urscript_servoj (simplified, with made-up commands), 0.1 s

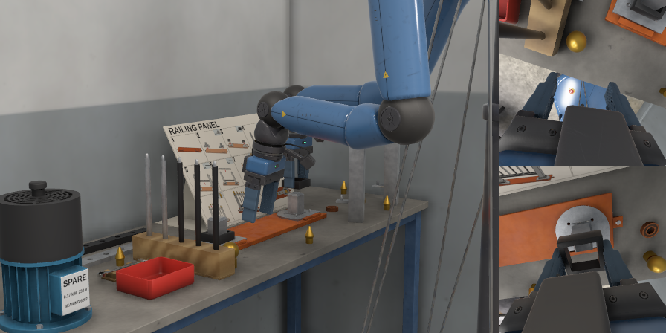R joints 3 18 70 0 -89 -3, 542 -239 106, 0 0 -100, 0 -100 0, 56. L joints -10 -16 112 -3 -85 20, 369 177 124, 18 3 -98, 16 -99 0, 73. Torso joints 765. Base. Camera -531 1420 483, 59 -79 -17, -80 -59 -1
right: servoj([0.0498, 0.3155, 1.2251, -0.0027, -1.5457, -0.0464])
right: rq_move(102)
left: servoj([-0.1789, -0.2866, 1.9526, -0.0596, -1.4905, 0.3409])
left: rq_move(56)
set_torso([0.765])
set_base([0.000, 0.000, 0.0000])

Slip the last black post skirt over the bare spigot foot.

right: servoj([0.0498, 0.3162, 1.2148, -0.0025, -1.5363, -0.0461])
right: rq_move(130)
